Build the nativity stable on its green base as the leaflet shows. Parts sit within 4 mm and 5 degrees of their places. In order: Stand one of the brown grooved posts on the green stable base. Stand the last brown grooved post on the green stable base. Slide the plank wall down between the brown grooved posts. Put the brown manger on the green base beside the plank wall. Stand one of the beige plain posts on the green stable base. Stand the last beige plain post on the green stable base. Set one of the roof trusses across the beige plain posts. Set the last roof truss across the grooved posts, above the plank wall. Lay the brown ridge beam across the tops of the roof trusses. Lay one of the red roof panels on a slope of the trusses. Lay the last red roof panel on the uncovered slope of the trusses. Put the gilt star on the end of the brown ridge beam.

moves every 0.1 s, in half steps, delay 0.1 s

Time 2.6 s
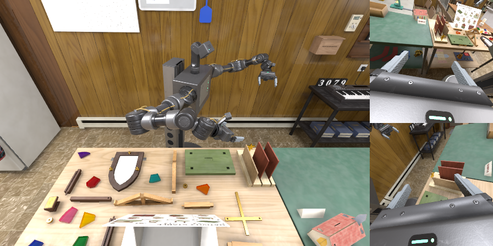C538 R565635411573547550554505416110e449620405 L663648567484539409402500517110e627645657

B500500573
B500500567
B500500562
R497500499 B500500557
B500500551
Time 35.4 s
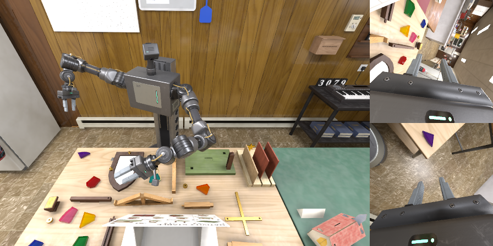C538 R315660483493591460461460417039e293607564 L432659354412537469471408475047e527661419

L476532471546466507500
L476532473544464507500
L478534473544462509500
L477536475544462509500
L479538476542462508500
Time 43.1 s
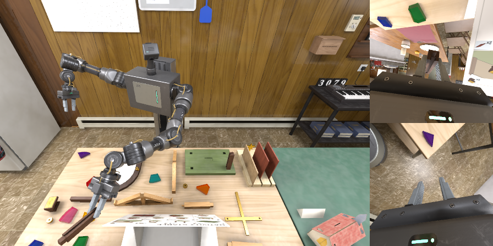C538 R315660483493591460461460417039e293607564 L414670325468557425589491455023e485656416

L525432502455536489500
L527436507454532486500
L530438510453530484500
L531440513453528482500
L537444515452526479500e581492505
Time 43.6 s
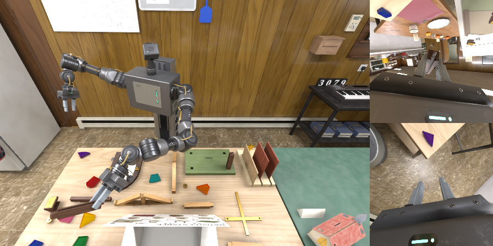C538 R315660483493591460461460417039e293607564 L421652327447529420568458440023e508658415

L540448518452524479500
L545452522451522477500
L547458525452520475500
L548462525452518473500
L548468527452518473500
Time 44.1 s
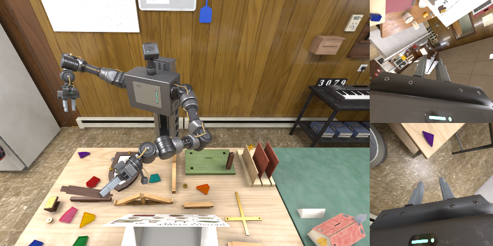C538 R315660483493591460461460417039e293607564 L430642331437511423547427451023e524657417

L551472530453516471500
L552476533453516471500
L556478534454514469500
L555486536454514467500
L557488537454514467500
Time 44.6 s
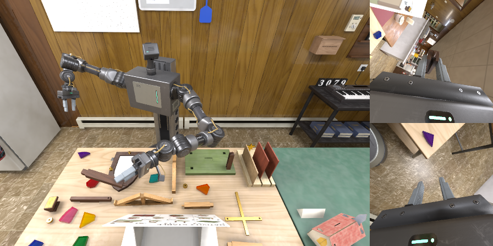C538 R315660483493591460461460417039e293607564 L444635340427498432518403484023e545654424

L557492539454514467500
L560496542455514465500
L559502544457514464500
L561504544457514464500
L560508546457516464500
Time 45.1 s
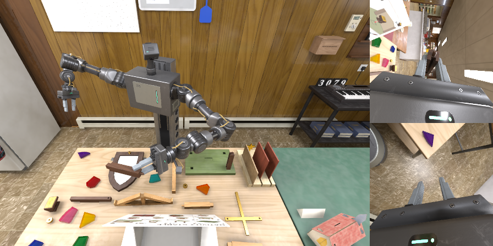C538 R315660483493591460461460417039e293607564 L457634349419496441492402518023e557651432

L560512546458516462500
L560516548460518463500
L561520551461518461500
L562522553461520461500
L561526555462522462500
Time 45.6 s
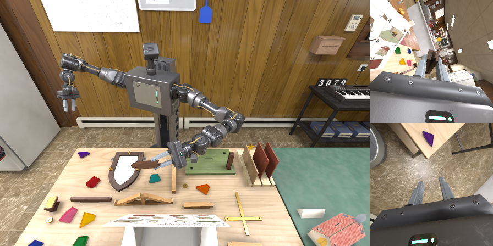C538 R315660483493591460461460417039e293607564 L473638362411506454466424556023e574644445

L561530555464524462500
L561534557464526462500
L560538559465526460500
L559542563469528462500
L560546565469532462500
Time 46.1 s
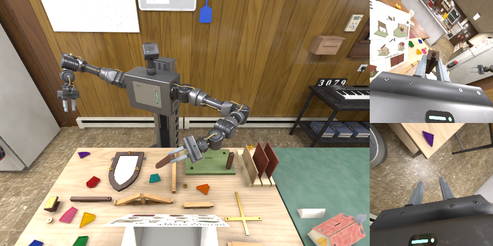C538 R315660483493591460461460417039e293607564 L488646376408524469461458582023e582639457

L559548567471534462500
L558554571473536463500
L556558576476538464500
L557562581478538467500
L554568584482536473500
